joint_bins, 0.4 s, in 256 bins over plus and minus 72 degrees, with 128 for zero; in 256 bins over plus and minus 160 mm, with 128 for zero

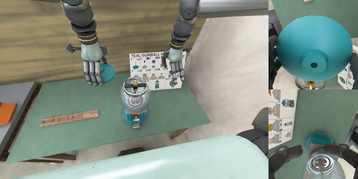R joints 134 41 -132 106 -71 28 -46, 520 -277 338, 1 0 -100, -97 -24 -1, 33, tips 0 -26 129, 23 98 133, 0 24 131, -23 100 132. L joints 136 18 -118 103 -69 40 -26, 493 83 406, -1 0 -100, 96 -28 -1, 124, tips 0 72 144, 23 -65 147, 0 -69 147, -23 -64 146. Torso joints 730. Base. Camera 126 -13 730, 59 -10 -80, -17 -99 0

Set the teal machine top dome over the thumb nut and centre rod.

128 128 128 128 128 128 128 66 128 128 128 128 128 128 128 128 128 128 128 128 124 116 137 125 128 128 140 220 128 128 128 128 128 128 128 128 128 128 128 128 128 128 128 128
